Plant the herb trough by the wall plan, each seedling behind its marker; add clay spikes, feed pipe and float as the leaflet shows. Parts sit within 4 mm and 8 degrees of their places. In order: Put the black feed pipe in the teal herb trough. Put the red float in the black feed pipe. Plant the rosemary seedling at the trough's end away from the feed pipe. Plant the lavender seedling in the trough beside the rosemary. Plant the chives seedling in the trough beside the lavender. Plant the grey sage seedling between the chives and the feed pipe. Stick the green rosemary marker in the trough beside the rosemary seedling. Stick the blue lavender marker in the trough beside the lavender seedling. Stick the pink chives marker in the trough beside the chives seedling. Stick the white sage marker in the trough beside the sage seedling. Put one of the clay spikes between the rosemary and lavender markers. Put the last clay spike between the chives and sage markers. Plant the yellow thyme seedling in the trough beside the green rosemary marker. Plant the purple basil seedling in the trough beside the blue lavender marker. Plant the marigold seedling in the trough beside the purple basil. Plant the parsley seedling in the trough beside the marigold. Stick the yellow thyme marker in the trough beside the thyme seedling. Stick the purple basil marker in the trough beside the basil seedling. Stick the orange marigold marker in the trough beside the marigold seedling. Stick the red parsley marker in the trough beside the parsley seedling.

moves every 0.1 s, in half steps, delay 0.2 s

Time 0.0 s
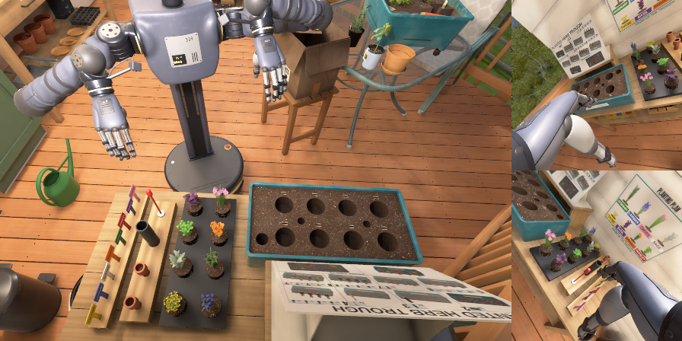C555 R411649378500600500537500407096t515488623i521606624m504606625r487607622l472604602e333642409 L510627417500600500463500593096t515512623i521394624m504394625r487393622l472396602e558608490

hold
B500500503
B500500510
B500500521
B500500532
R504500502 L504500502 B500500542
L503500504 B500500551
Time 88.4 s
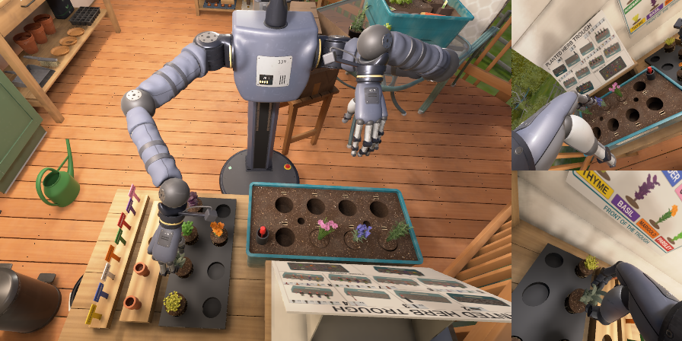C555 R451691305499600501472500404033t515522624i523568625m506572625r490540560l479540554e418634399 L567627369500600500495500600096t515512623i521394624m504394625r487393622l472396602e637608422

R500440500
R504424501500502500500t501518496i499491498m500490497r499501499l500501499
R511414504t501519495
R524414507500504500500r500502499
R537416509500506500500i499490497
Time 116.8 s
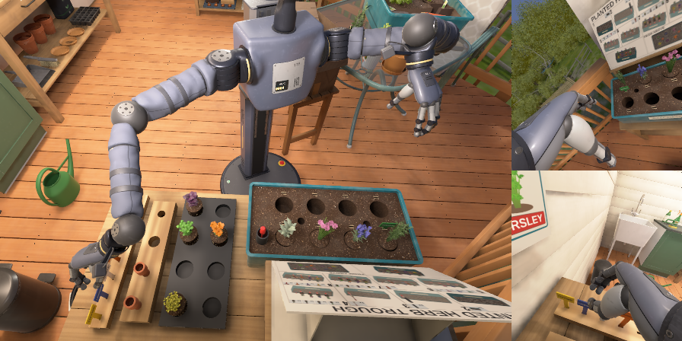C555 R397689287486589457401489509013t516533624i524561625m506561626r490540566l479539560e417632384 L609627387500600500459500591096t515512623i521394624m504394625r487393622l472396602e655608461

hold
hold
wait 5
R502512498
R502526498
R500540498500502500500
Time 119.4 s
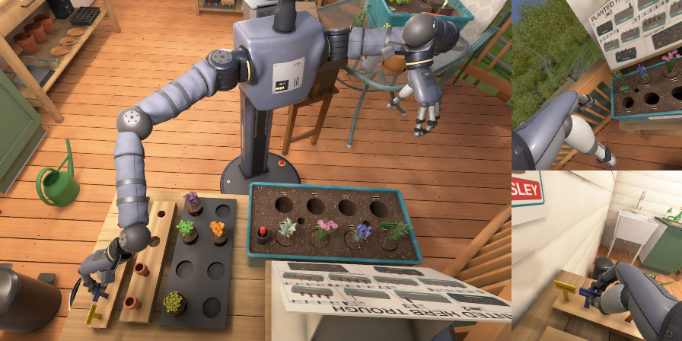C555 R397701287486589457401489509000t515538625i524553626m507553626r490540566l479539560e419636381 L609627387500600500459500591096t515512623i521394624m504394625r487393622l472396602e655608461

Rl501500497
R500498500r500500497l501500497
R500488502t502511496r500500497
R500474500r500500497l500500498
R500456500r500500497l500500498
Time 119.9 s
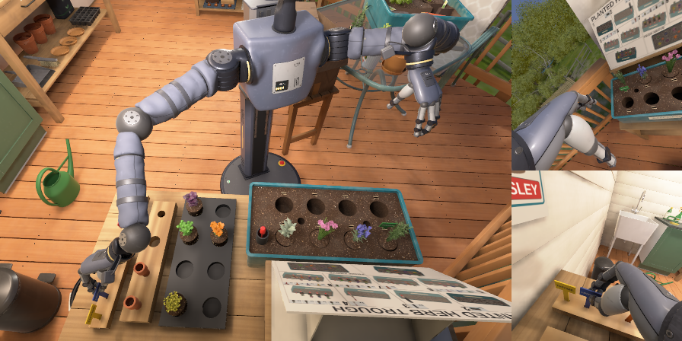C555 R397701287486589457401489509000t515539624i524552625m506552624r490540563l479539557e419636381 L609627386500600500459500591096t515512623i521394624m504394625r487393622l472396602e655608461

R502440502e486478514
R505420505498496500500r500501497l500501498e481474519
R513410508500492500500e480478525
R520414515500490500500e477482531
R529424523498486502500t501512496m500495498r499501499l500501499
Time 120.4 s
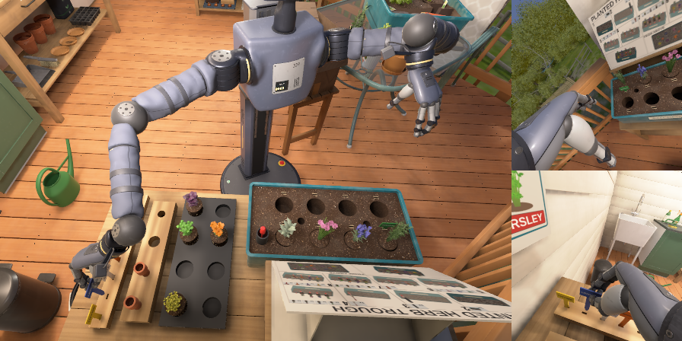C555 R397690288486589457401489509000t515539624i524552625m506552624r490540559l479539554e416632385 L609627386500600500459500591096t515512623i521394624m504394625r487393622l472396602e655608461

R540440531498484502500
R551454537500482502500
R562470542500480502500r500501499l500501499
R571484550500478500500
R580490556500476500500
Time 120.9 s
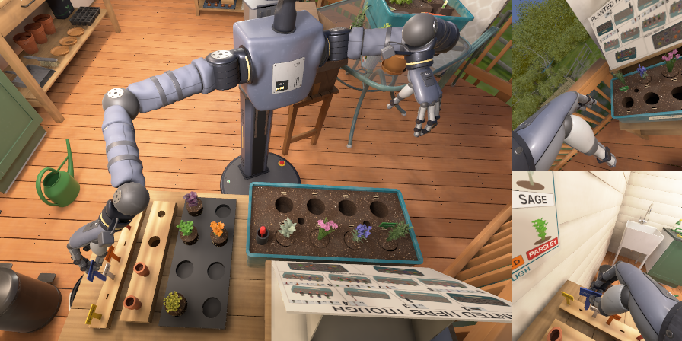C555 R407668295492589454401488495000t515539624i524552625m507552625r490541557l478541552e409629394 L609627387500600500459500591096t515512623i521394624m504394625r487393622l472396602e655608461

R588494559498474502500
R592496557498474502500
R594498556500474500500
R597498552500472500500
R597498550500472502500
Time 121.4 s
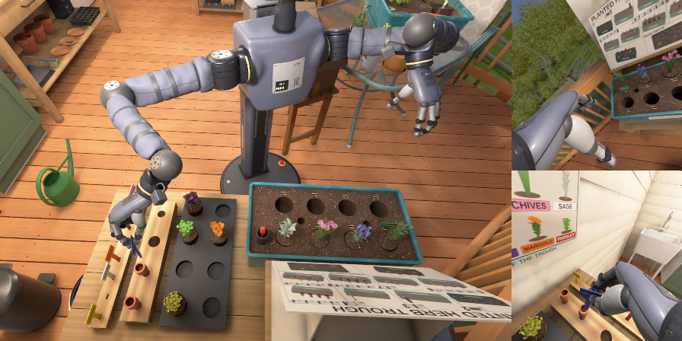C555 R430665309501588452405486473000t515539624i524552625m507552625r490542556l478542551e403631403 L609627387500600500459500591096t515512623i521394624m504394625r487393622l472396602e655608461

R598498548500474502500
R600496545500474500500
R603496541500472500500
R603496537500472502500
R602496535500474502500e532484451 Le500500500
